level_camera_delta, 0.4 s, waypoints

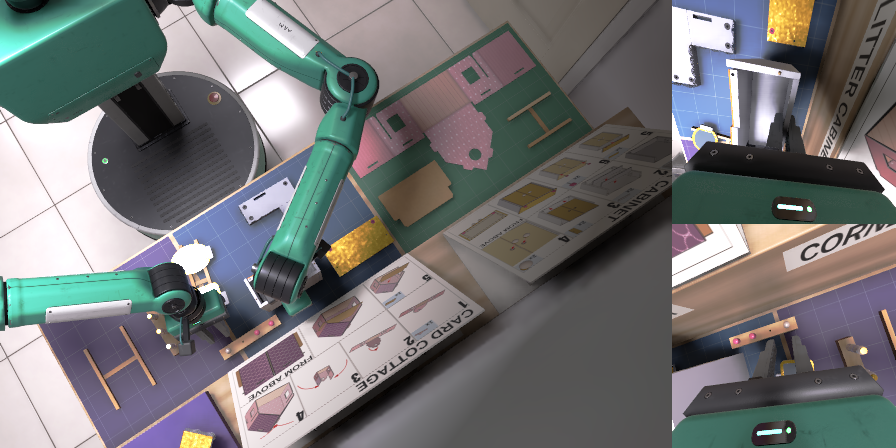R -250 1204 14, 25 89 -37, -90 7 -42, 24. L -97 1163 102, 0 100 0, 53 0 -85, 5. Base. Camera 1288, 0 98 20, 100 0 0

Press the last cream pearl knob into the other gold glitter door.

R513515463499484509500 L500500500500500500495 B500500500
